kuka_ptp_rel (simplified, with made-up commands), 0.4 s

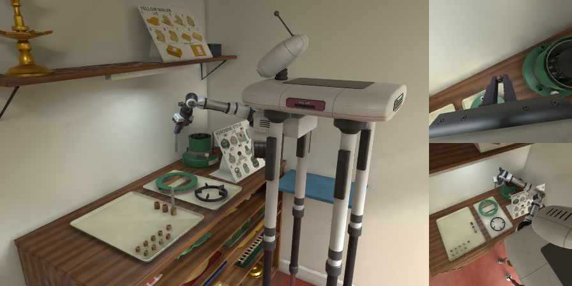R joints 61 98 -75 102 -100 80 54, 835 -74 1103, 52 0 -85, -16 -98 -10, 13. Torso joints 665. Base. Camera -401 1225 1613, 57 -76 -31, -80 -59 -2

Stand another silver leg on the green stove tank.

PTP_REL {A1 -0.35, A2 -1.01, A3 0.07, A4 -15.31, A5 1.76, A6 -2.27, A7 -14.59}
GRIP(0.0)
SET_torso({t1 -0.9})
